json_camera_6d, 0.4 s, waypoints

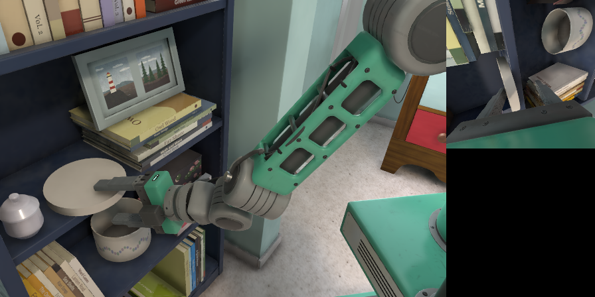R -220 106 699, -91 6 42, 27 85 46, 74. Camera 1152, 3 -83 -56
{"arm": {"position": [-0.220, 0.106, 0.699], "rotation": [0.328, -0.527, 0.784, 0.266, 0.848, 0.458], "gripper": 0.074}}

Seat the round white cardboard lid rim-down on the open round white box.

{"arm": {"position": [-0.202, 0.095, 0.696], "rotation": [0.327, -0.524, 0.787, 0.060, 0.842, 0.536], "gripper": 0.070}}
